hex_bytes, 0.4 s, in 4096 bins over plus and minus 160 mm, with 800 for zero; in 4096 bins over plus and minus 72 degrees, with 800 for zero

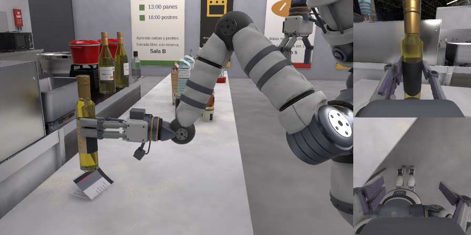R 376 105 966, 2 100 -3, 80 0 60, 120. L -216 229 732, -100 -7 2, 2 0 100, 45. Camera 420, 0 28 96, 100 0 0

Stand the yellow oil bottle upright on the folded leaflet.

800800800800800800000738811821800800800B4D
